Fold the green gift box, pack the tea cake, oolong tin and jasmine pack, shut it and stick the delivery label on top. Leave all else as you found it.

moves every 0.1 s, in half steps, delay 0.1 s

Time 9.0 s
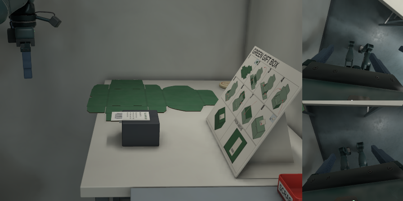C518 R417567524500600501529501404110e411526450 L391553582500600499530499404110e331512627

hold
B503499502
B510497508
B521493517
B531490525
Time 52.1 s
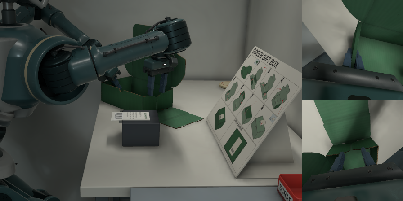C518 R509603598492599508429500430051e519540519 L472613640541582541569501428009e391532649

L502498515516498488500
L502496515515496487500
L501498513
hold
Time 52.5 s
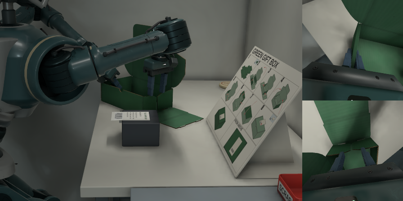C518 R509603598492599508429500430051e519540519 L472612640547576545569500428009e390533650

L500500512506498499500
hold
hold
L500508507513496506505
L500518504521496513500
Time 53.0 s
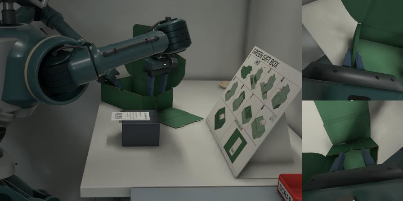C518 R509603598492599508429500430051e519540519 L472612641547575547569502428009e391533649

L500526504519496512500e549500481
L502536503509496508505
L502544503504496507500
L502544503501496506510
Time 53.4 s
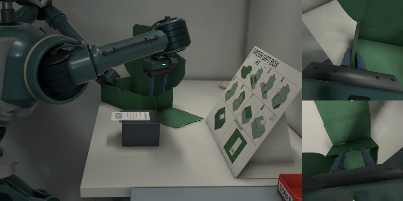C518 R509603598493599508429501430051e519539520 L472613641544573552569509428014e395533648

L502546503503496505503
L503542505
hold
L504536507
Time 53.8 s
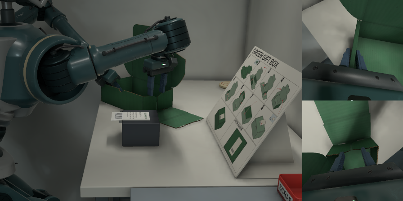C518 R509603598493599508429501430051e519539520 L472615640542576550568510427018e396533648

L503524505
L503512505
L503510505
hold
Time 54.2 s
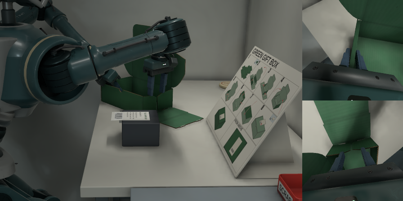C518 R509603598492599508429500430051e519540519 L472614640542576550568510428017e395532647

hold
hold
L502518503
L503524505
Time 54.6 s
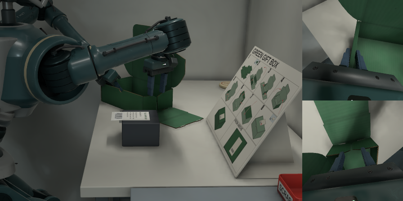C518 R509603598492599508429500430051e519539519 L472614641542575551569511428018e396532647

L503530505
L503534505
L503538505
L504540507
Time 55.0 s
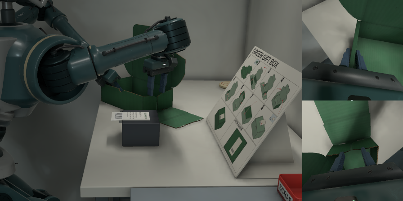C518 R509603598493599508429501430051e519539520 L472615641542575551568510428017e396533648

L504544507
L504546507
hold
L504542507
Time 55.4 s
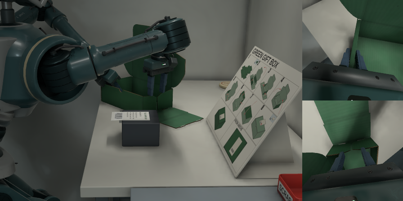C518 R509603598493599508428501430051e519539520 L472615640542576550568510428017e396533648

L504526507
L503512505
L503508505
hold
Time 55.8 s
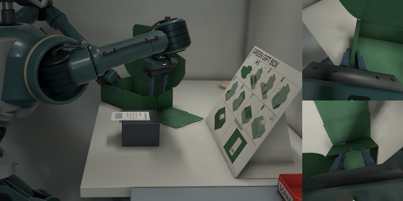C518 R509603598492599508429500430051e519540519 L472614640541576550568510428017e396533647

hold
hold
R501492497509480488494
R499466498518458476485
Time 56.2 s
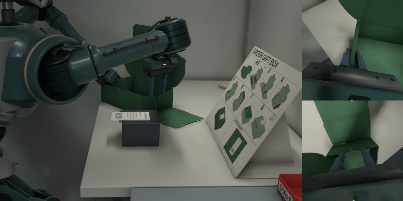C518 R509602598495599510433504426046e519539518 L472614641542575551569511428017e396533647

R495462507516440479500
R491476512505432488491e497492499
R488490519500426493500e496500514
R488492523500426493492e496504521
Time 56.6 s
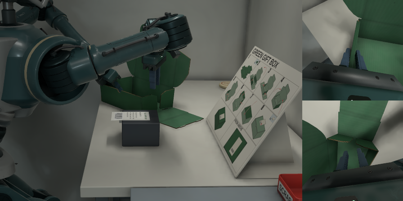C518 R507596600500599517476516404028e518536517 L472614640542575551569511428018e396533647

R486494524500426493500e495504524
R484492525500426493491e495506524
R485494522500426491500
R485494522500426491496
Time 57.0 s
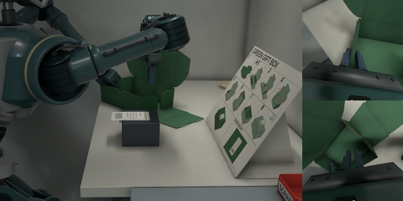C518 R503594605497599516532516406011e517538522 L472614640542575552569511428018e396533647

R485496527500432493500
R480496534501438495495
R469500555501460502500
R457504578500486509500
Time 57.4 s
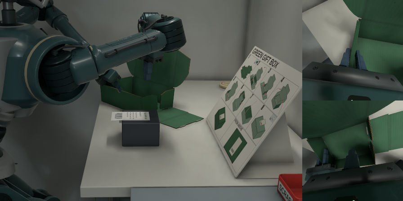C518 R498593613493599515568515428000e515540530 L472614640542575552569511428018e396533647

R453508587500498512500
R454506581501500511500
R471504551501500506500
R490502519
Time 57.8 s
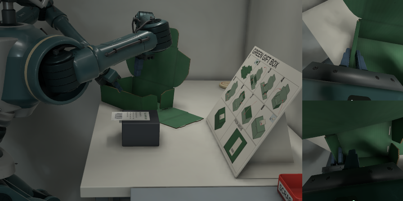C518 R489593628486598514568520429000e506543546 L472614640542575552569511428018e396533647

R502502503501500502500
hold
hold
hold
